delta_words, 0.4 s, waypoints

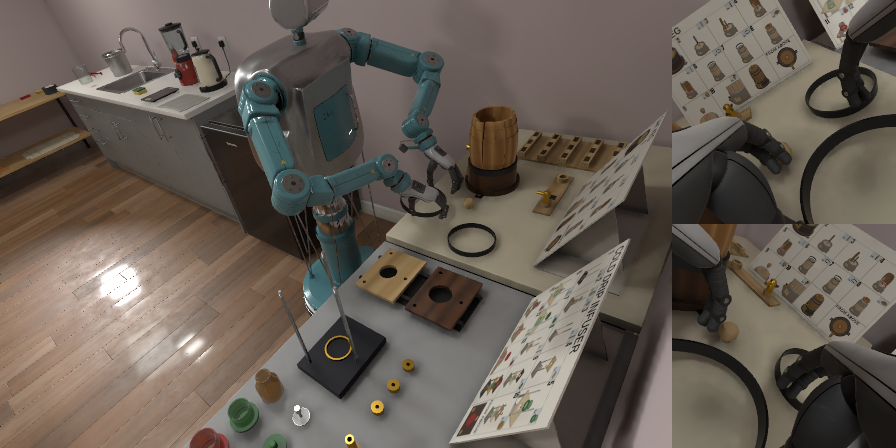R 130 752 976, 7 98 17, 92 0 -40, 69, tips 10 2 123, 24 86 125, 7 86 125. L 198 753 1099, -11 98 -15, -82 -1 57, 62, tips 11 -9 124, 24 -86 125, 7 -86 125. Base. Camera 1575, -13 60 79, 98 21 0

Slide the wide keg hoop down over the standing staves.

R right 18 down 31 away 6 tipaway 2 cw 1 tipright 1 close 15t527511499i500500500m500500500 L right 2 down 30 near 24 tipnear 2 ccw 1 tipleft 1 close 12t525497499i500500500m500501500 B500500500
